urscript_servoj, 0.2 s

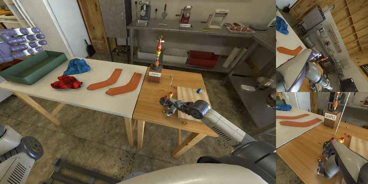R joints -22 50 5 126 44 -49 49, 434 -292 822, 13 48 -87, 97 -25 0, 11, tips 17 28 106, 18 64 107, 6 43 74, -10 40 66, -21 39 59. L joints 48 21 17 119 83 -92 93, 479 182 1299, -4 -100 7, -98 5 20, 96, tips 15 12 123, 21 -106 124, 4 -106 125, -13 -107 122, -28 -104 102. Torso joints 675. Camera 127 -22 1386, 66 -19 -73, -27 -96 0
servoj([-0.3920, 0.8751, 0.0953, 2.1933, 0.7689, -0.8560, 0.8625]) # right
rq_move(226) # right
set_thumb([0.017, 0.028, 0.106]) # right
set_index([0.018, 0.064, 0.107]) # right
set_middle([0.006, 0.043, 0.074]) # right
set_ring([-0.010, 0.040, 0.066]) # right
set_little([-0.021, 0.039, 0.059]) # right
servoj([0.8408, 0.3662, 0.2961, 2.0848, 1.4403, -1.6020, 1.6185]) # left
rq_move(0) # left
set_thumb([0.015, 0.012, 0.123]) # left
set_index([0.021, -0.106, 0.124]) # left
set_middle([0.004, -0.106, 0.125]) # left
set_ring([-0.013, -0.107, 0.122]) # left
set_little([-0.028, -0.104, 0.102]) # left
set_torso([0.675])

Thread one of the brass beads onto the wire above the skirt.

servoj([-0.3893, 0.8698, 0.0895, 2.1903, 0.7632, -0.8540, 0.8621]) # right
rq_move(227) # right
set_thumb([0.017, 0.029, 0.107]) # right
set_index([0.018, 0.065, 0.108]) # right
